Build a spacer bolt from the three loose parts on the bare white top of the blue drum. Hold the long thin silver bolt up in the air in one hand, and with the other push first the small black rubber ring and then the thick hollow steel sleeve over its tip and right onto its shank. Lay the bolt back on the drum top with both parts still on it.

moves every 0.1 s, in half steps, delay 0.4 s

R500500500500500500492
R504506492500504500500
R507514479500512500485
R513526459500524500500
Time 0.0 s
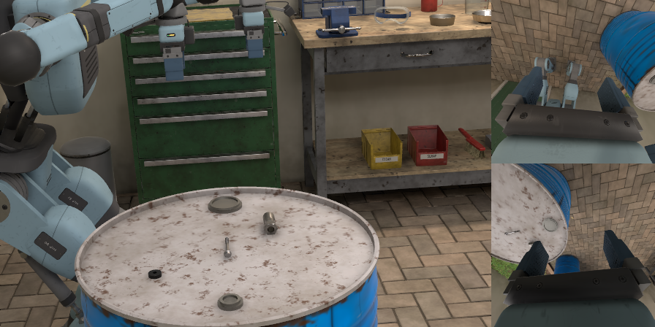C521 R455605673500600500495500600094e388576600 L500615761500600500505500400094e466582854

R520540435500534500492
R526552420500542500500
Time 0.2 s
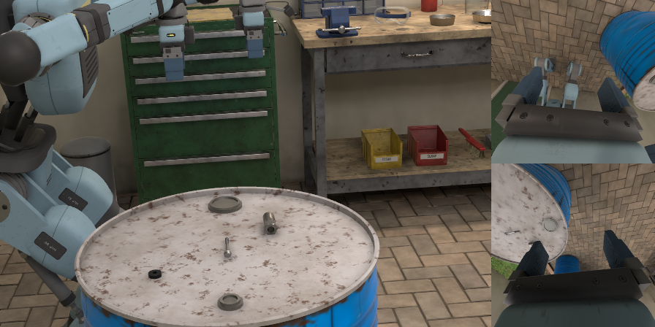C521 R455605672500600500497500600086e388576600 L500615761500600500505500400094e466582854

R528556416500546500493
R529556415500548500500
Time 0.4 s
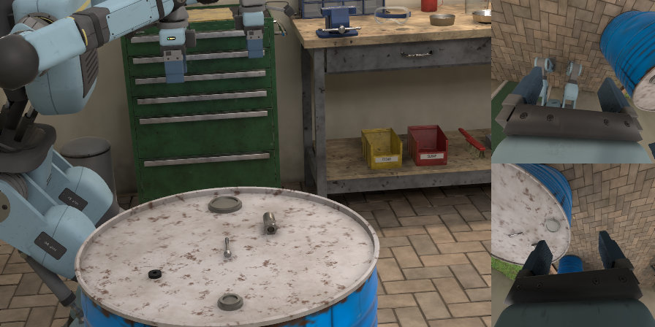C521 R456607670500600500502500600079e387577600 L500615761500600500505500400094e466582854

R528556414499548498492
R528556414499548498500
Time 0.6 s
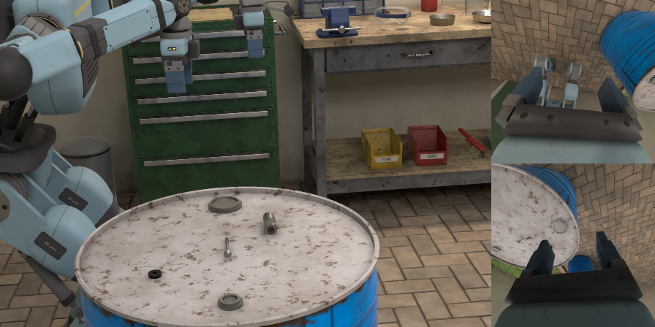C521 R459612662500600500516500599071e384582599 L500615761500600500505500400094e466582854

R529556411500548500493
R530556412498548501500
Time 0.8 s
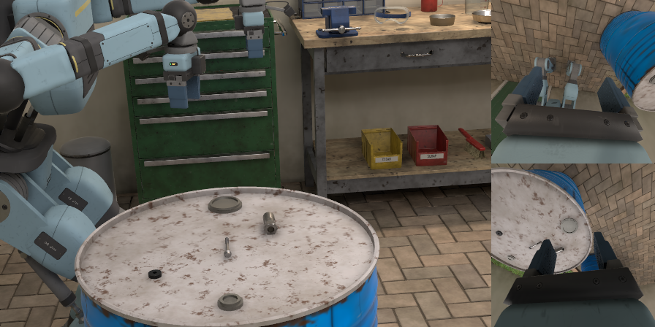C521 R463620650500600501538499592064e379590598 L500615761500600500505500400094e466582854

R528556414497548500492
R530556412499548498500
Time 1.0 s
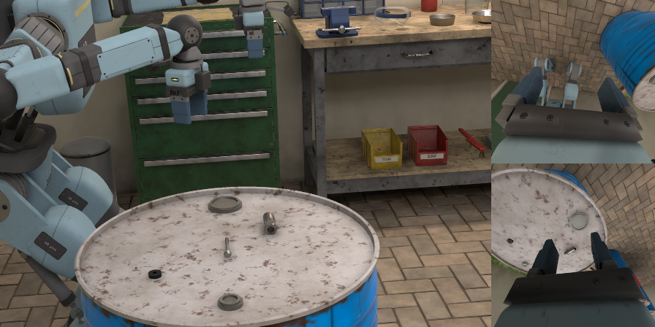C521 R465625643500600501551500586056e377592598 L500615761500600500505500400094e466582854

R530556412499548498493
R531556414499548498500
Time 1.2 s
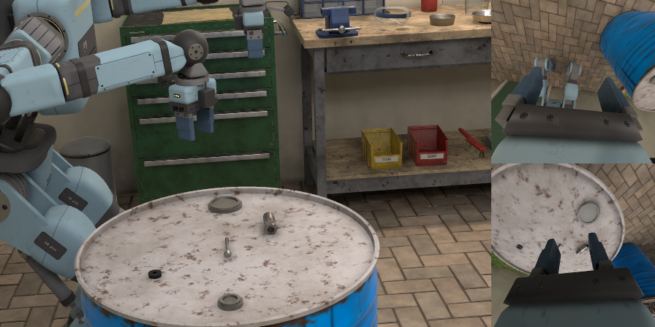C521 R468631633499600501565500576049e375594598 L500615761500600500505500400094e466582854

R529556415499548498496
R528558419499548498500
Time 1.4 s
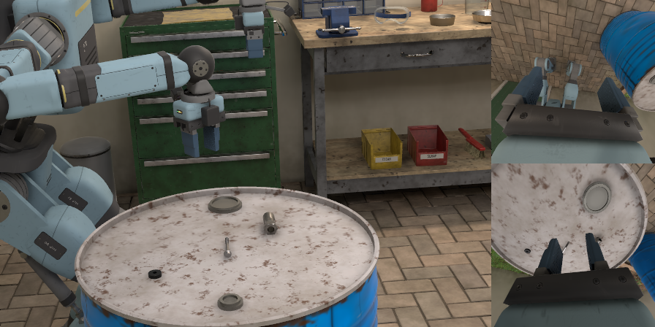C521 R471637624499600500578500562041e374594598 L500615761500600500505500400094e466582854

R525560426499546498500
R521552443500536500500
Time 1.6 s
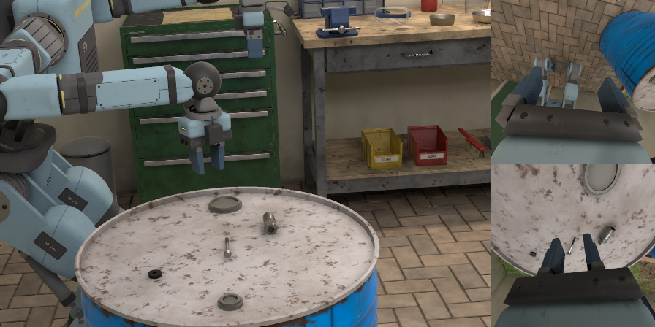C521 R474643614500600500588500547034e375594598 L500615761500600500505500400094e466582854

R514538463500524500500
R509520483499514498500e513502500
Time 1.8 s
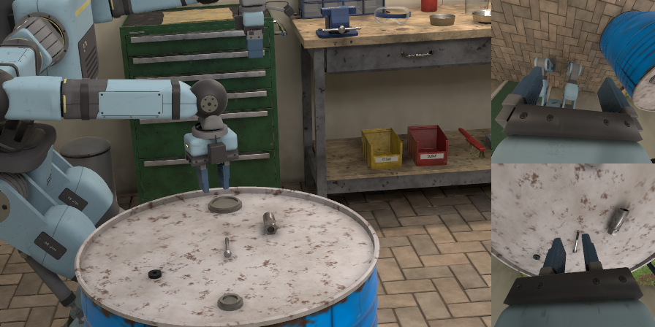C521 R477650605500600500595500530030e377592598 L500615761500600500505500400094e466582854

R503506495e504506499
R502500499e502502499
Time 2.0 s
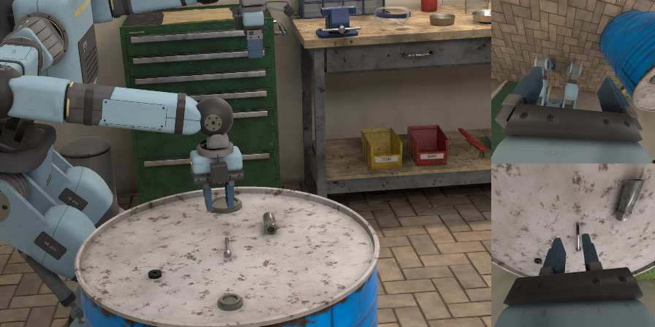C521 R479656597500600500599500514030e380591598 L500615761500600500505500400094e466582854

hold
hold
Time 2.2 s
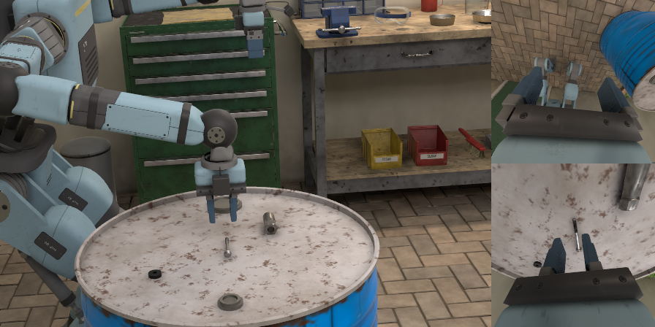C521 R480660593499600501600501506030e383590599 L500615761500600500505500400094e466582854

R500506500
R502516499500500500496
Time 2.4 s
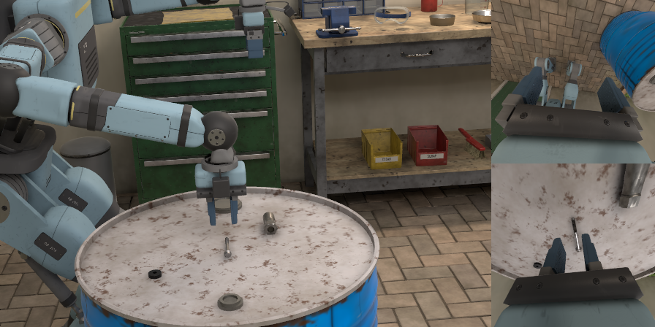C521 R481660593500600500600500505030e384590599 L500615761500600500505500400094e466582854

R502528496
R503540495500502500494
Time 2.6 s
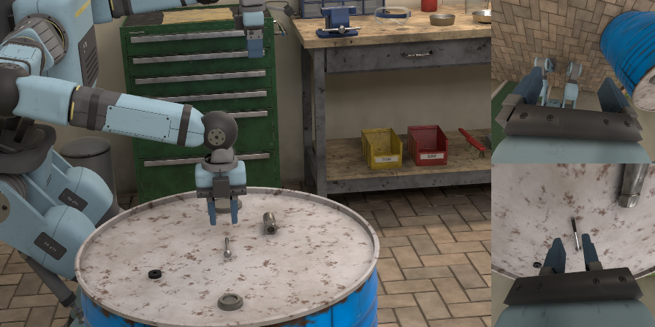C521 R481660593500600500600500505030e384590599 L500615761500600500505500400094e466582854

R505544493e517504502
R503542495e514510502 Le501502502
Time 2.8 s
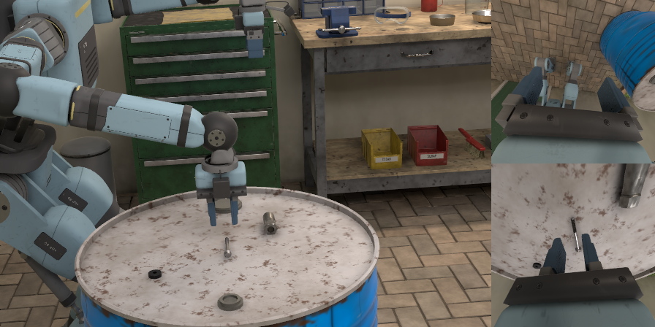C521 R481661593500600500600500505030e384590599 L500615761500600500505500400094e466582854

R502530496
R499518498
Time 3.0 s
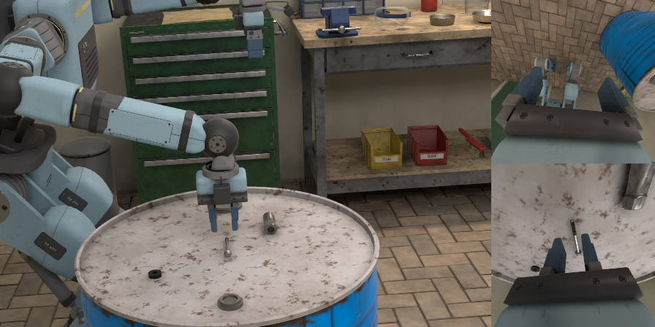C521 R481665592500600500600500505024e385590599 L500615761500600500505500400094e466582854

R501506502
hold
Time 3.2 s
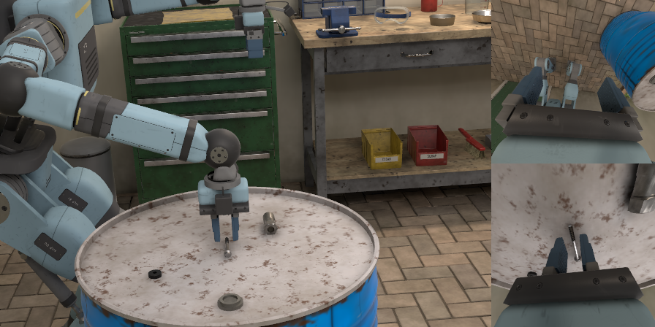C521 R482670592500600500600500504024e387590599 L500615761500600500505500400094e466582854

hold
R500500500500500500476
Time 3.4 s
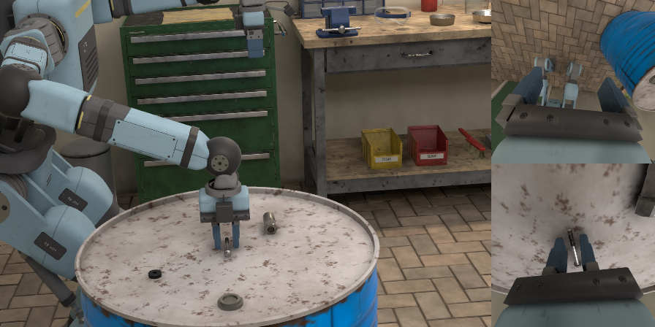C521 R482673591500600500600500504024e388591599 L500615761500600500505500400094e466582854

hold
hold
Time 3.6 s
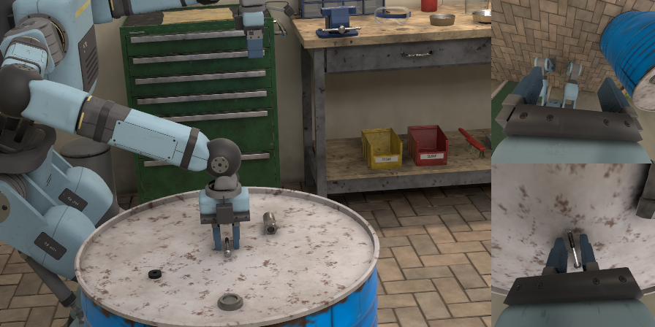C521 R482673592500600500600500504024e389591599 L500615761500600500505500400094e466582854

hold
hold
hold
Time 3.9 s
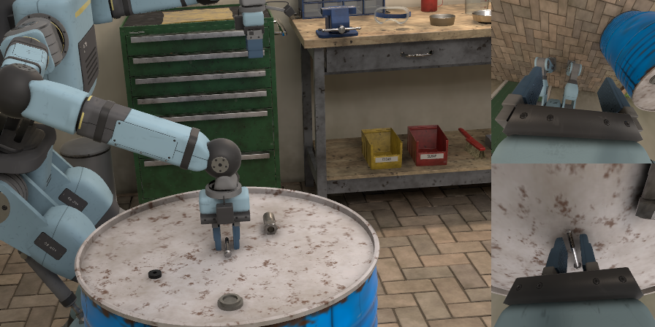C521 R482673592500600500600500504024e389591599 L500615761500600500505500400094e466582854

hold
hold
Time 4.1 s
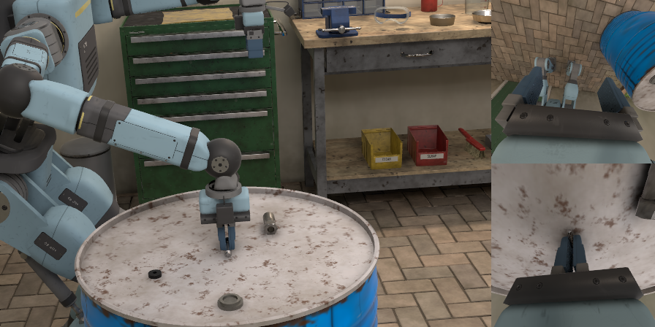C521 R482673592500600500600500504006e389591599 L500615761500600500505500400094e466582854

R500486503500502500500 L497502493494500499495
R501472507500508500500 L493504482489500499490
R500454513500522500500 L489508468482498497500
R501442517500538500500 L485512456473496496484
R501442527500552500500 L483512450468498495500
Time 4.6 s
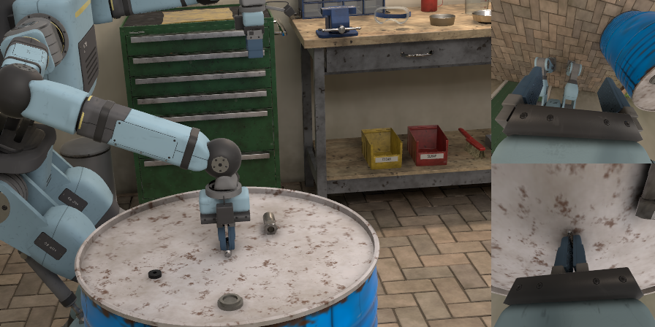C521 R482673592500600500600500504006e389591599 L500615761500600500505500400094e466582854

R502450537501560502500 L483512447466498496495
R504458550503562500500 L484514444466496496500
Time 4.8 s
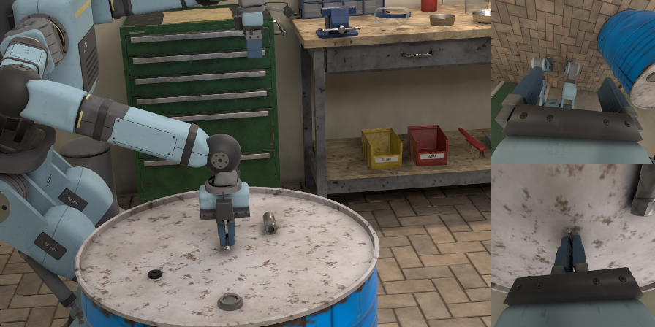C521 R482670592500600500600500502006e387591599 L499615759500600496505496400094e466583855

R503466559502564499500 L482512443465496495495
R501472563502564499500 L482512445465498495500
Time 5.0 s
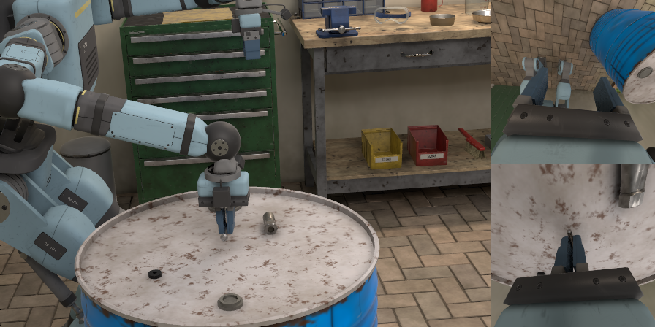C521 R482664594501600500599499488006e385591599 L498616754502599486506486401078e467586855

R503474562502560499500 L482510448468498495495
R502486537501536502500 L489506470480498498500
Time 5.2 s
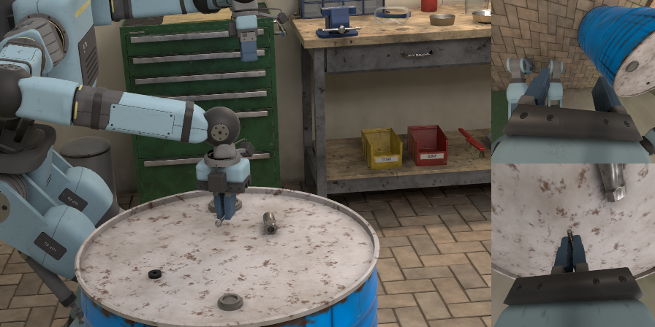C521 R482658598500600500594500465006e384591599 L496618749504596474506474404073e467591855

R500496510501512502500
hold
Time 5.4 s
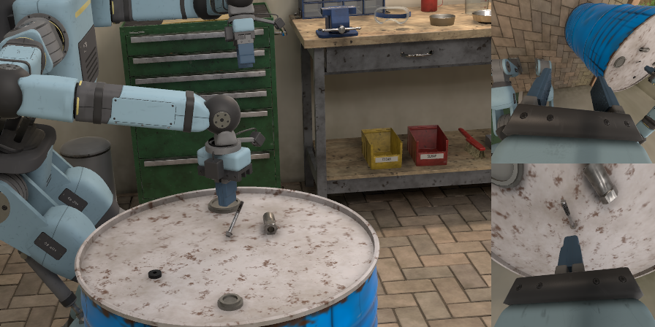C521 R483654605501600500583500444000e384591599 L494619742506592462507461408068e467595855

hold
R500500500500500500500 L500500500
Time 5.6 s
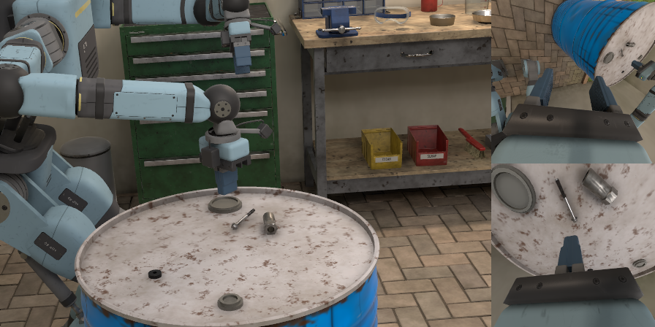C521 R483651612502600501567499426000e384591599 L492620736508587451507450414063e466600855

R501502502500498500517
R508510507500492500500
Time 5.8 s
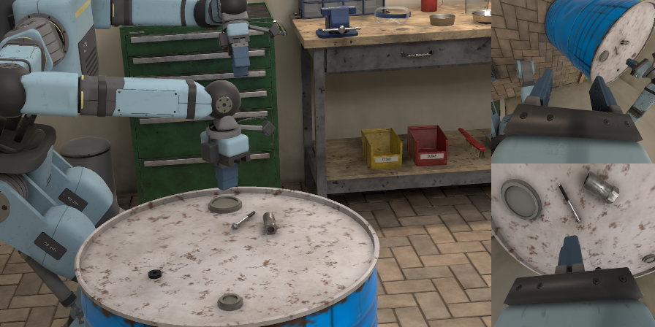C521 R483651613501600501563500422000e384590599 L491620735508585448508448415063e466601855

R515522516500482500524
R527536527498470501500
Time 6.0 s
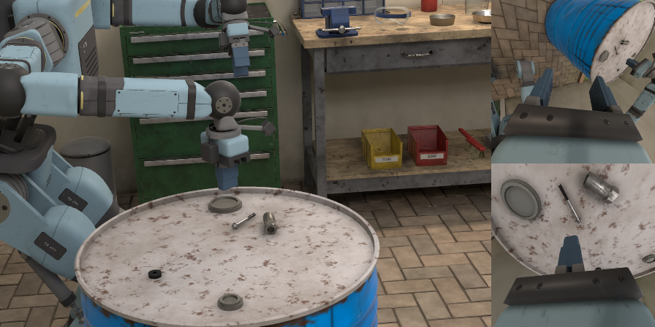C521 R483651613501600501563500422000e384590599 L491620735508585448507448415063e466601855

R536546533498462501500
R532540531498466501500
